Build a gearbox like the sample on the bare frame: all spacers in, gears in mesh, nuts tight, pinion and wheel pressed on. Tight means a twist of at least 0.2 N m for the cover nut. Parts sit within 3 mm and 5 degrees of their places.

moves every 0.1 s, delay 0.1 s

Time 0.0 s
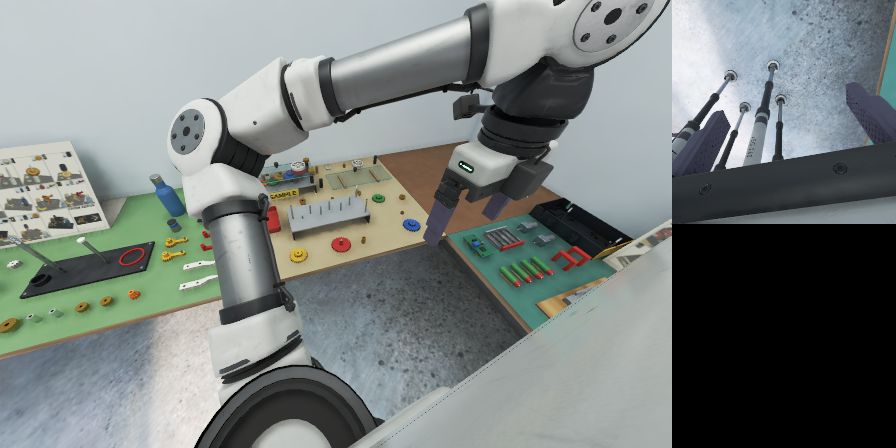C545 R550563308499600500590501543110e466536319

hold
R498503506
R494508515500499500500
R491519526
R489531533500498500460
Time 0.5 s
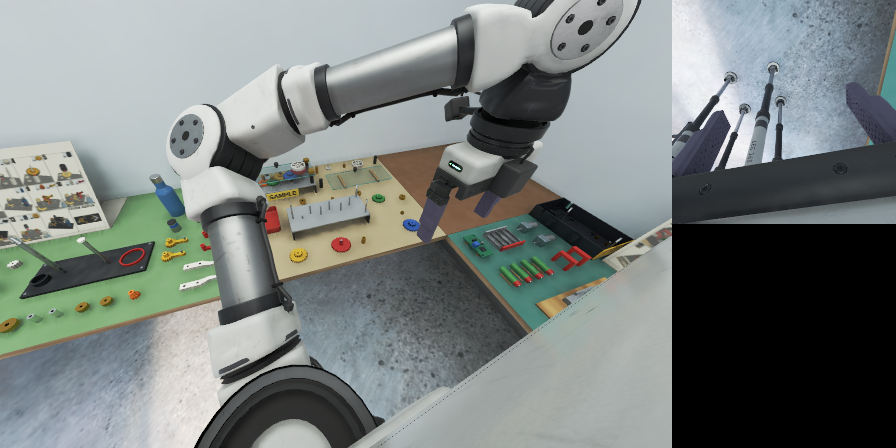C545 R548566313499600500590501544110e465537319

R487539536500498500460
R487541537500498500460
R487541537501498500500e485523502
R487541537501498500460e484509495
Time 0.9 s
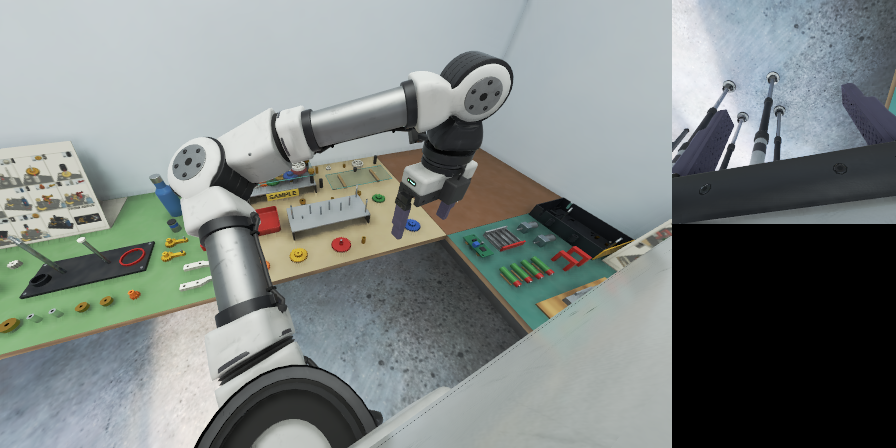C545 R543583328499600499589501546096e458549322

R487540537501498501460e487508496
R486540537501498500460e490516500
R487541537501498500470
R487541537501498500500
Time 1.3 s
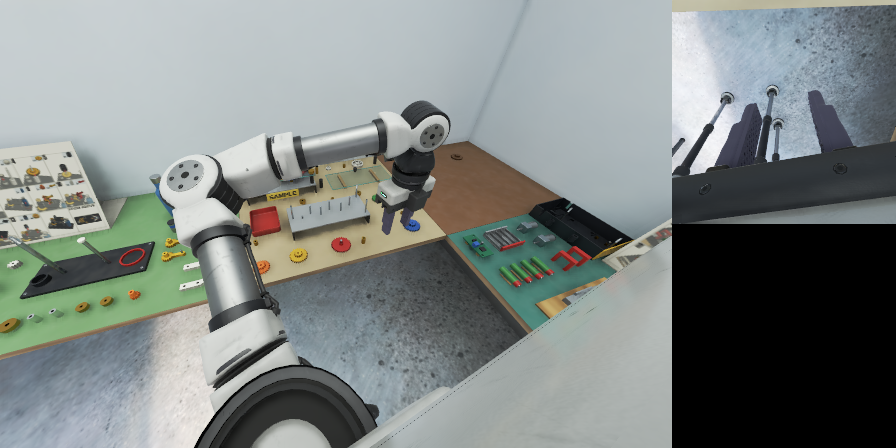C545 R537600344499600499587501549038e452555321

R487540537501498500500
R486541537500497500500
R487541537
R487540537501498500500
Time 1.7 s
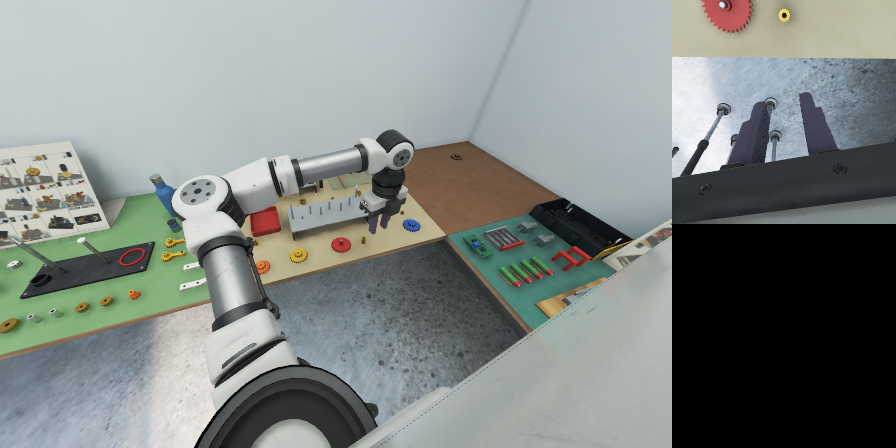C545 R533616358499600499586501551030e450565323

R489538533501498500500
R491535526501498500500
R495529517
R498522508
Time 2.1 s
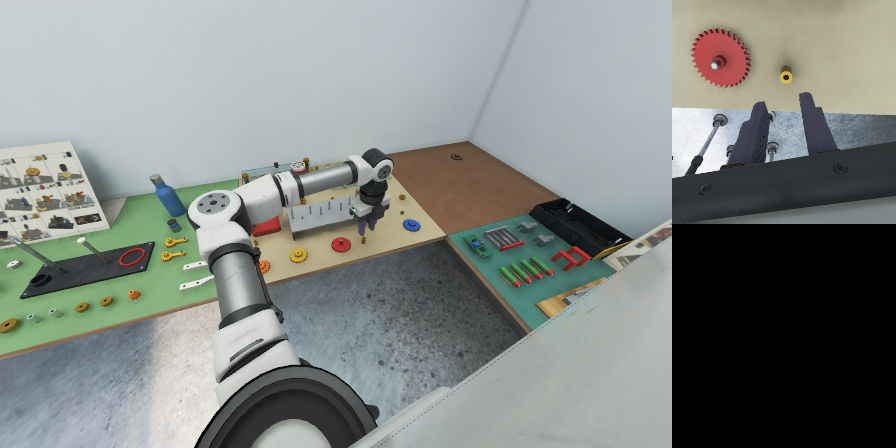C545 R528634372499600499584501554030e451574324

R499514502
hold
hold
hold
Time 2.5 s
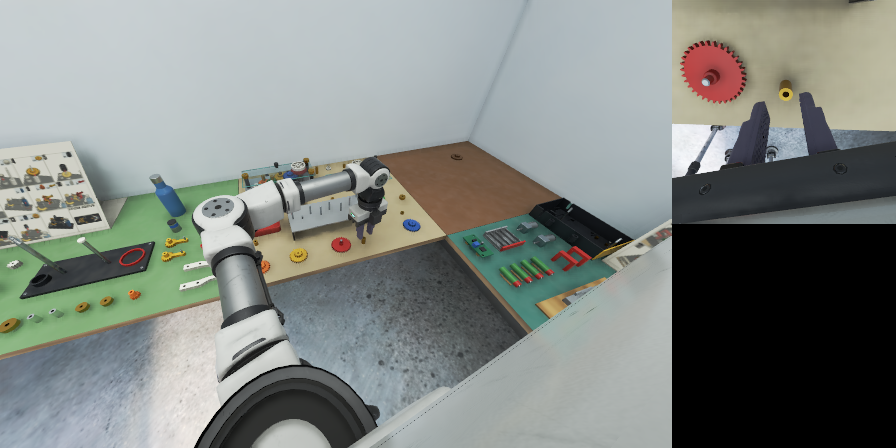C545 R527639373499600500584501554030e451577325

hold
R500505502
R501509504
R501510503
R500510501
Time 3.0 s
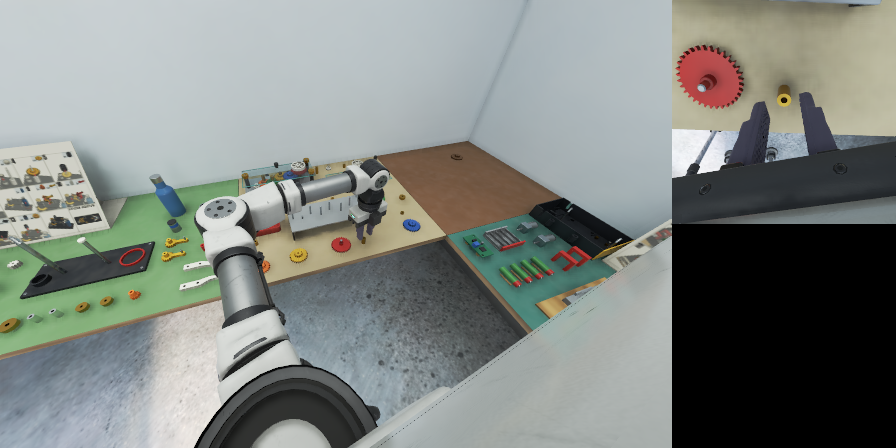C545 R527641374499600500584501554030e452578325

R500511500
R500512501
R500509501
R499506500
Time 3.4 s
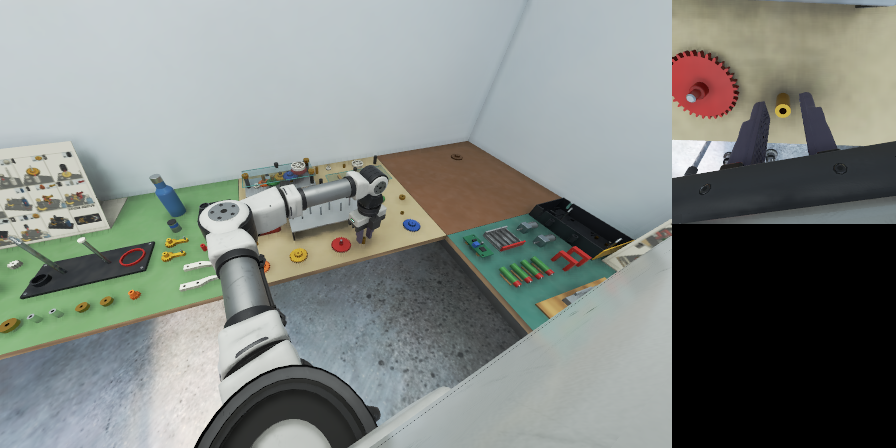C545 R527646374499600500584501554030e452580325

hold
hold
R501500500500500500470
hold
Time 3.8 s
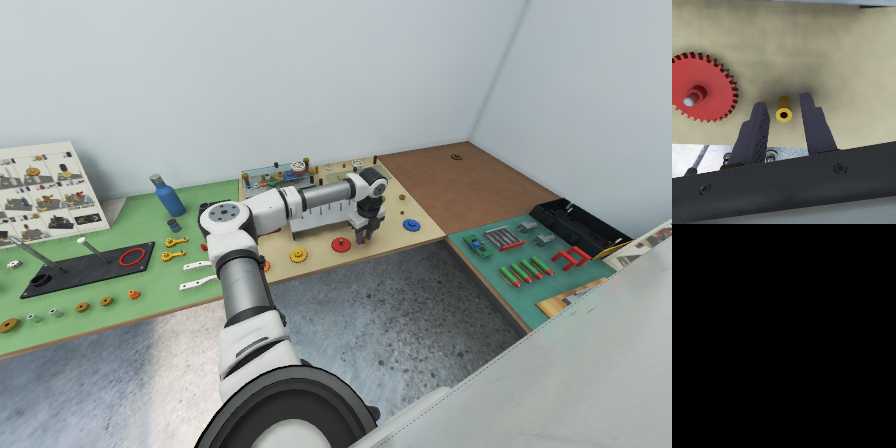C545 R527647374499600500584501554030e452581325

R500500500
hold
hold
hold
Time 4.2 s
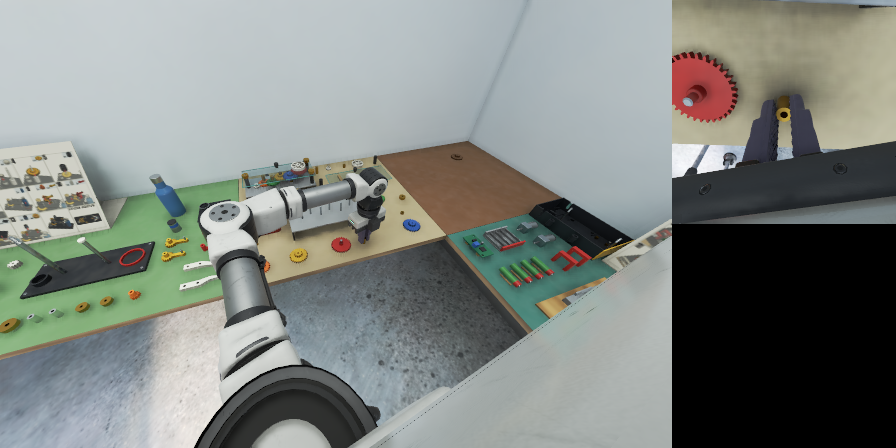C545 R527647374499600500584501554013e452581325

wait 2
R498488503
R495477508
R487471518
R481470527
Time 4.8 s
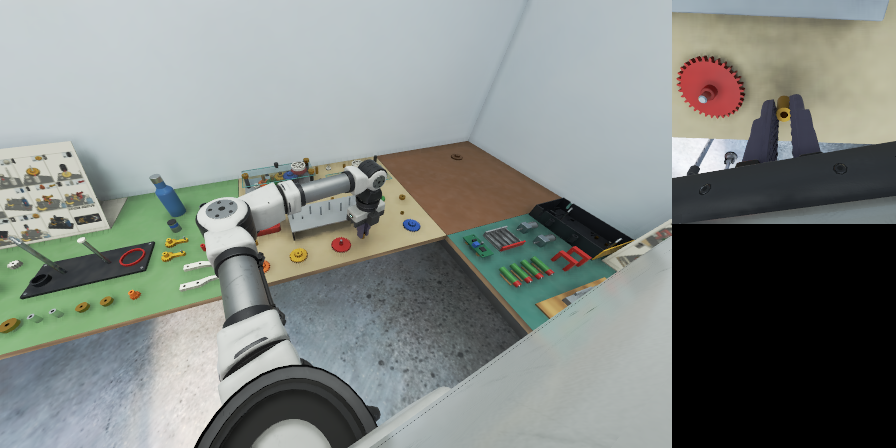C545 R526641377499600500584501554013e452578325

R477470532
R477470534
R476471534500500500500
R478473532
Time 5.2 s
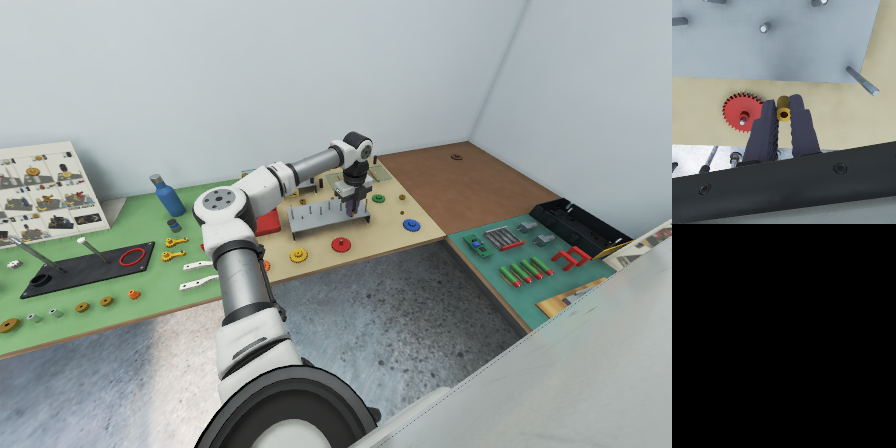C545 R516628391499600500584501554013e453572326

R480482528500500500500
R484492523500500500500
R491504513
R497511504
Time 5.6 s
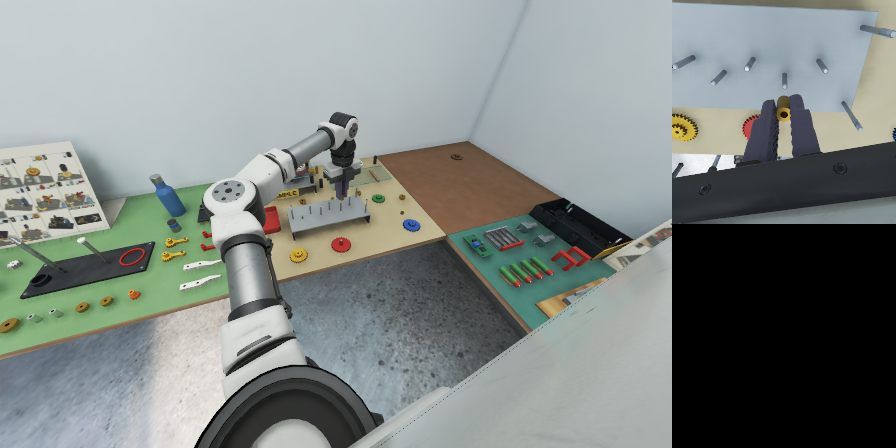C545 R508622402500600499584501554013e458569328

R500509500
R500503500
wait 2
R501501501
R501502502
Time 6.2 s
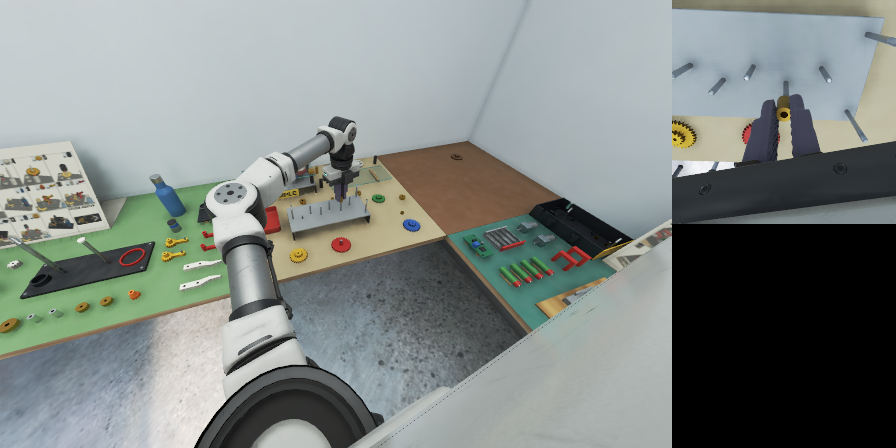C545 R508625403500600499584501554013e458571328

R501503503
R500504502
R500504500
R500504500
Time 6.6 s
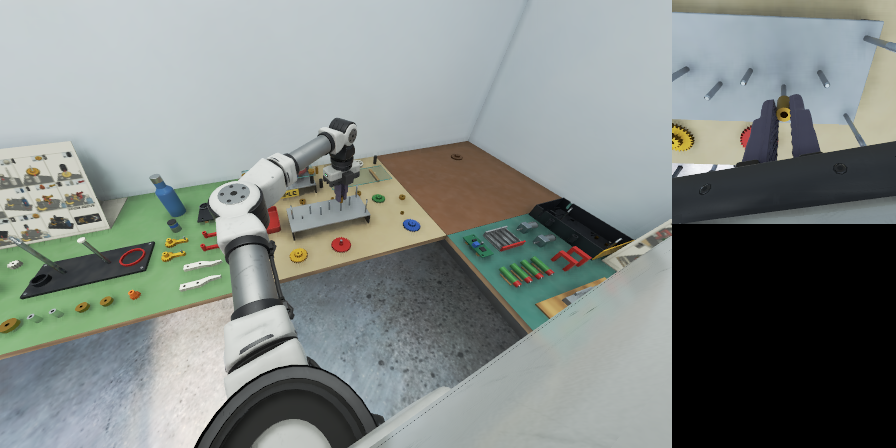C545 R509626404500600499584501554013e459571328

R500504500
R500504500
hold
hold
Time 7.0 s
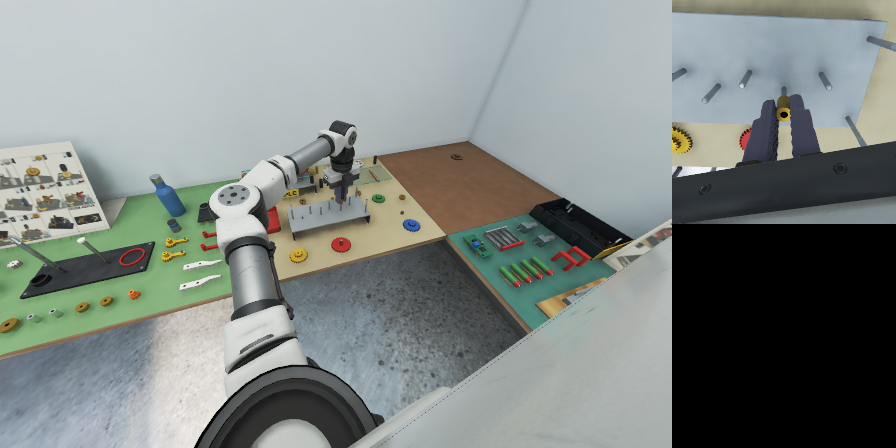C545 R508628403500600499584501554013e459572328

hold
R500512500
R500522500
R500521500
R500512500500500500514
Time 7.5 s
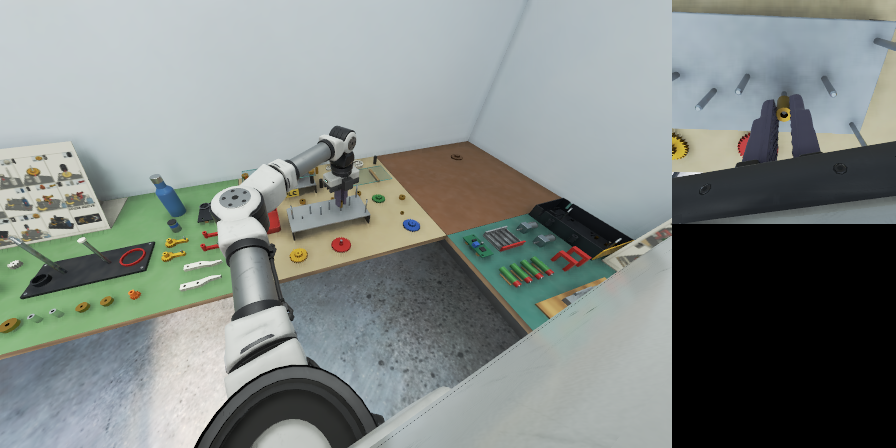C545 R509633403500600499584501554013e459575328

R500505500500500500509
hold
hold
R500500500
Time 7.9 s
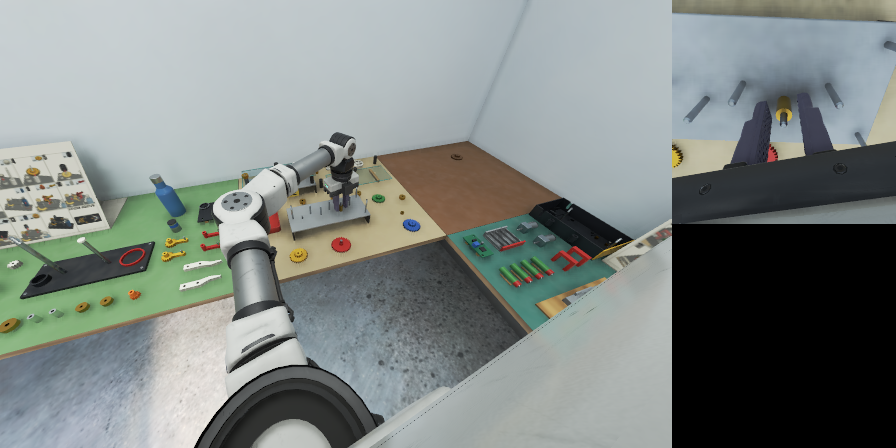C545 R509636403500600499584501554026e459576329

hold
hold
hold
R500487500
R500474499
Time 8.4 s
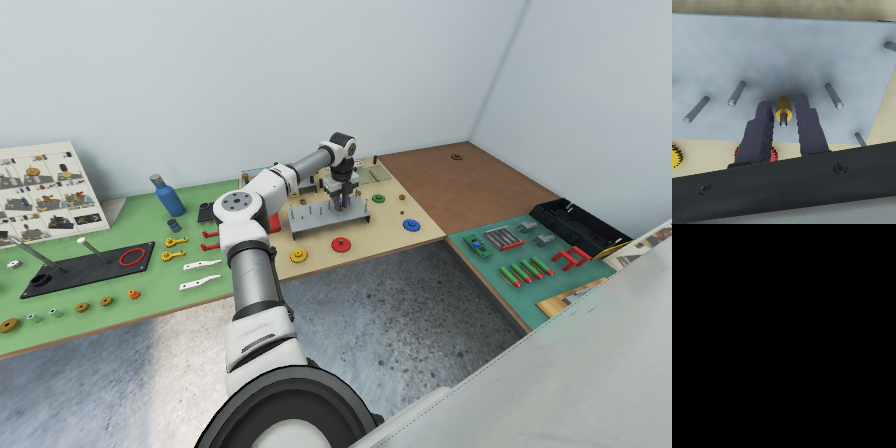C545 R509636403500600499584501554022e459576329

R501463494
R501461486
R502473471e479490488
R502489459e471498484
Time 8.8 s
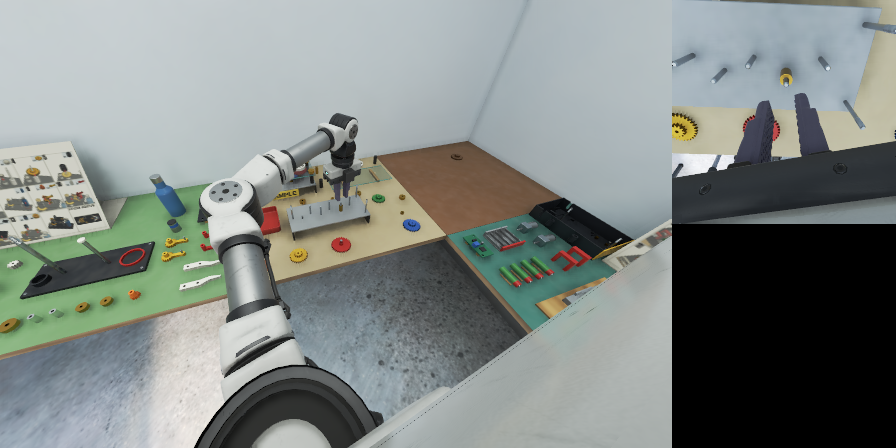C545 R509622401500600499584501554022e457569327

R503499458e472499483
R502500463
R502500472
R502501481
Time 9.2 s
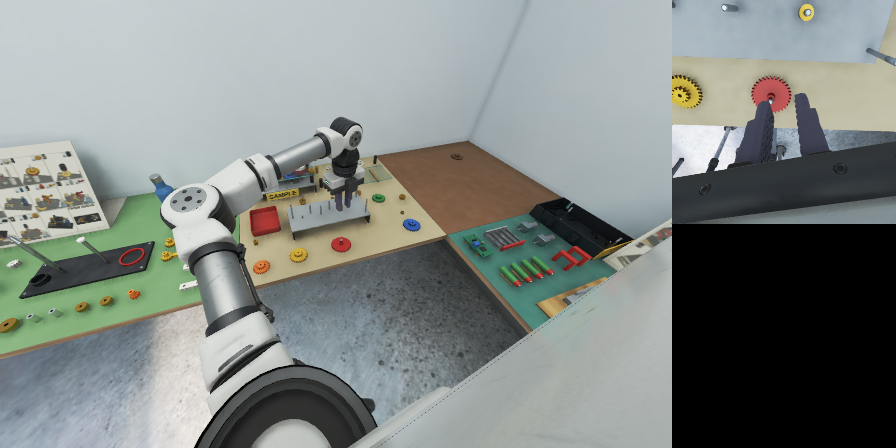C545 R510619382500600500584501554022e446567320

R501501491
hold
hold
hold
B502497501
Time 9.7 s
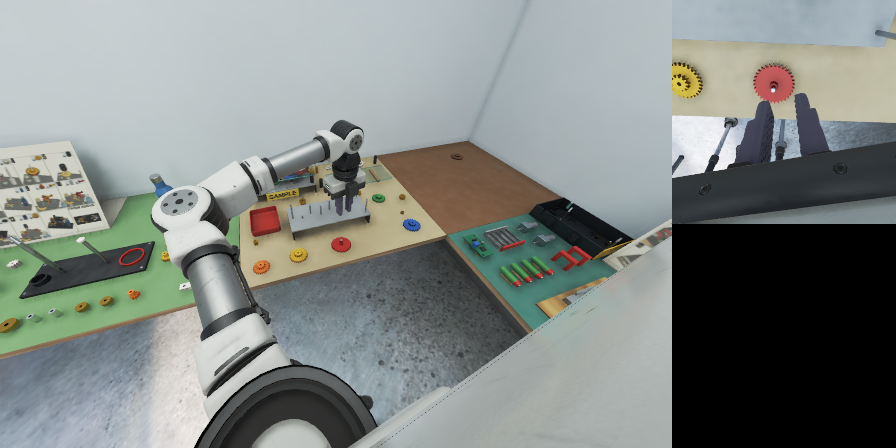C545 R510619379500600499584501554022e443567319

B506491504
B510484506
B514479509
B518474511
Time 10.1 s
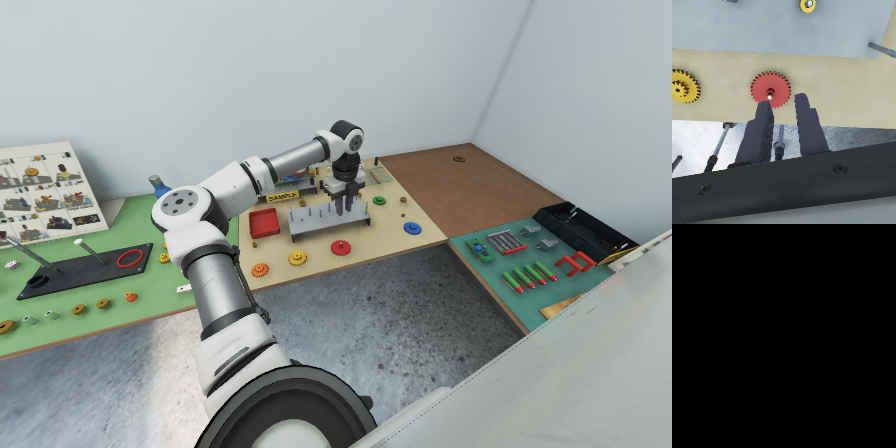C545 R510619379500600499584501554022e443567318

B521469513
B524464514
B526462515
B527460516
